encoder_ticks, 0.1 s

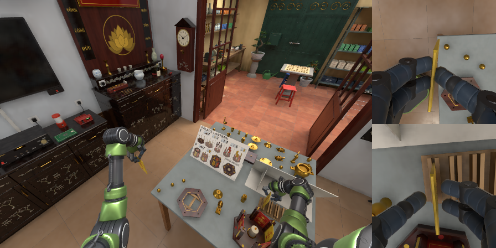R joints 49 25 56 43 -83 73, 499 -583 931, 13 -6 -99, -66 -75 -3, 16, tips 0 -17 145, 12 16 147, -12 16 147. L joints 0 28 101 25 -96 137, 652 190 1216, 10 10 -99, 65 -76 -1, 0, tips 0 7 145, 12 -8 146, -12 -8 146. Torso joints 822. Base. Head -6 38. Camera 121 -11 1841, 78 -9 -62, -11 -99 0
2611,2333,2687,2538,1104,2876,16,0,-17,145,12,16,147,-12,16,147,2052,2369,3198,2332,958,3608,0,0,7,145,12,-8,146,-12,-8,146,822,0,0,2048,1976,2478

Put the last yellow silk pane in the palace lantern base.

2611,2333,2687,2538,1104,2876,8,0,-13,145,12,11,147,-12,11,147,2052,2369,3198,2332,958,3608,0,0,-6,139,12,5,141,-12,6,140,822,0,0,2048,1976,2478
